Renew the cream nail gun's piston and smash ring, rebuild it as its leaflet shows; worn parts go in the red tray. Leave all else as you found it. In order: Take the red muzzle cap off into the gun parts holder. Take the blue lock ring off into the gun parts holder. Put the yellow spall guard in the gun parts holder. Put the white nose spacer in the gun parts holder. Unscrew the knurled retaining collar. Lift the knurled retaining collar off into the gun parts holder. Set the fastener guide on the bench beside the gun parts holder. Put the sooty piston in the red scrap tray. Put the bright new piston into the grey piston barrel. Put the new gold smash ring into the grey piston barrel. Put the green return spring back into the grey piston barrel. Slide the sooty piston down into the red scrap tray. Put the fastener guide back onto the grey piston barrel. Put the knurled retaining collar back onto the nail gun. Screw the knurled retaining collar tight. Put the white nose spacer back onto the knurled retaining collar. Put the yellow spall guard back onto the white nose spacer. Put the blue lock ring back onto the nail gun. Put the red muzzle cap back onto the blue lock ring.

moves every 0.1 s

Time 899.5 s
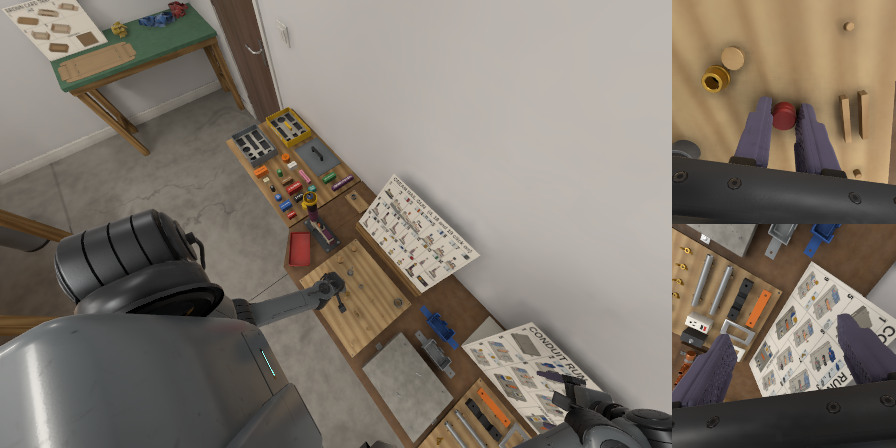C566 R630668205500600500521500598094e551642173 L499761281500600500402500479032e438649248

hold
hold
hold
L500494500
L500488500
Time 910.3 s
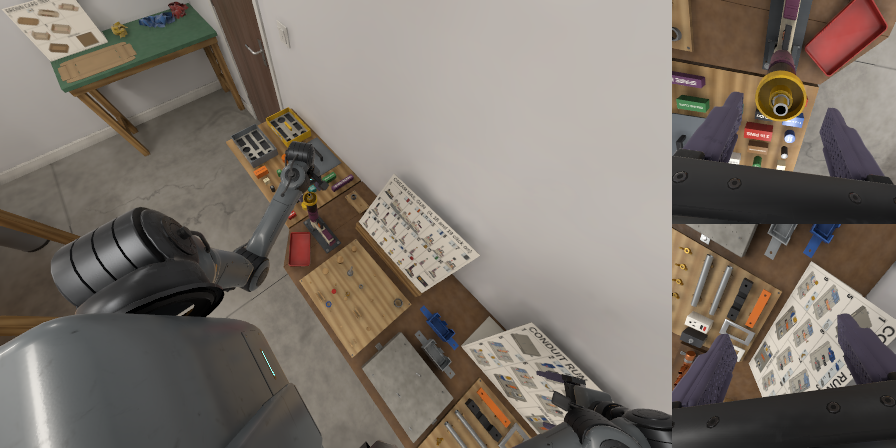C566 R630668205500600500521500598094e551642173 L475687364500600500420500439072e442649282

L499526503
L500524499
L500518499500500500475
L500512500
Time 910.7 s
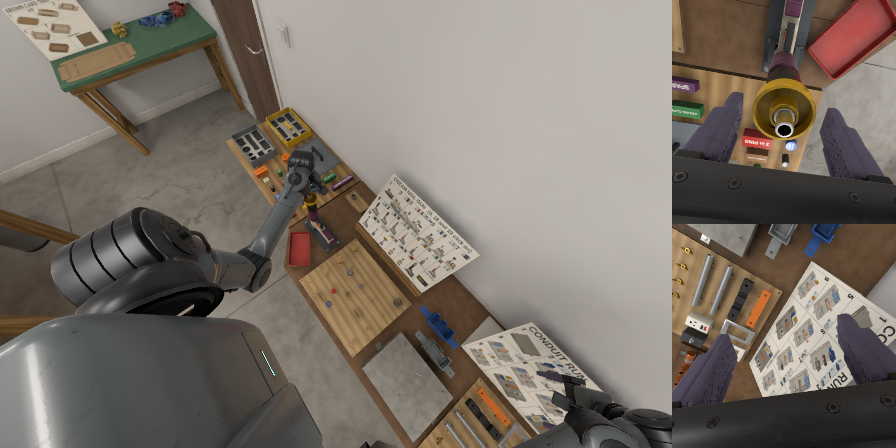C566 R630668205500600500521500598094e551642173 L475697364500600500420500439072e444650280

L500508500
hold
hold
hold
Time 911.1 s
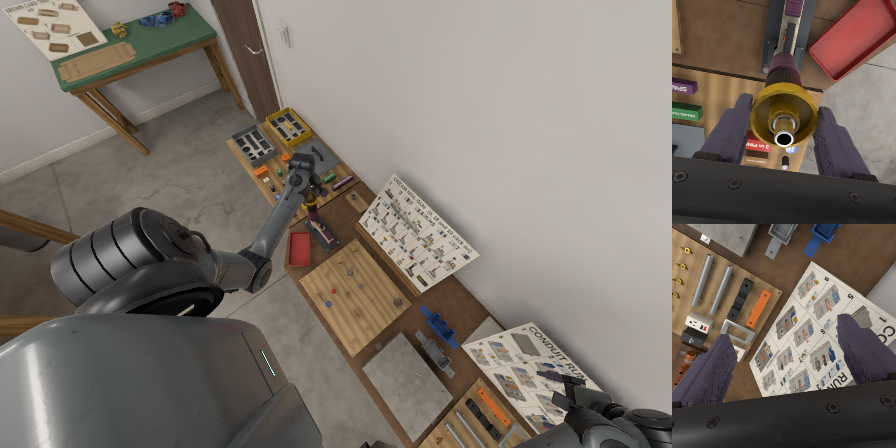C566 R630668205500600500521500598094e551642173 L475699364500600500420500439057e444650280

hold
hold
L500492500
L500483500
L500474501
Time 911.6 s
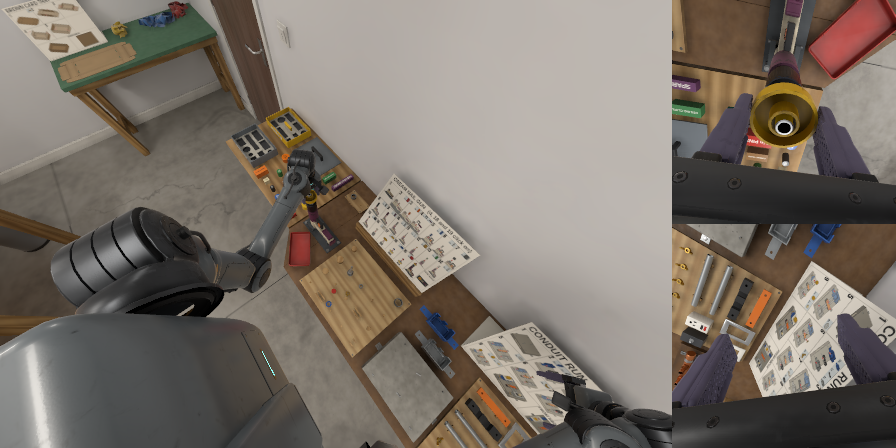C566 R630668205500600500521500598094e551642173 L475694364500600500420500439057e443650280

L500470499
L502475493
L505484483
L509497471
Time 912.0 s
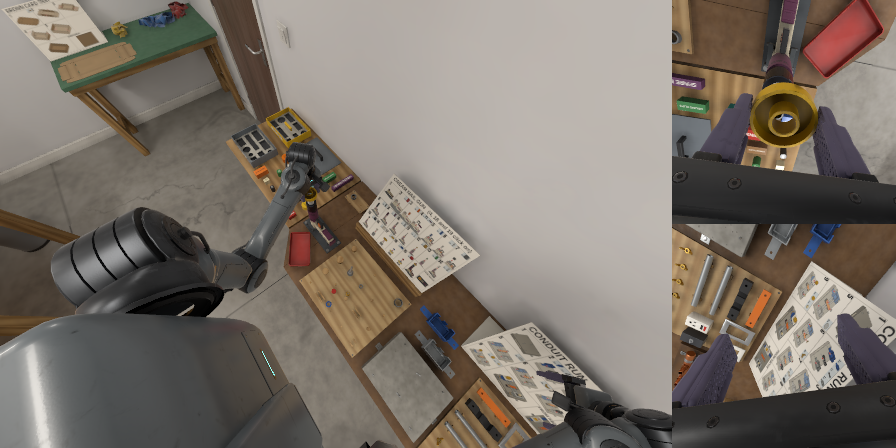C566 R630668205500600500521500598094e551642173 L477684359500600500420500439057e441650280

L511508461
L512518456
L513524455
L513528456
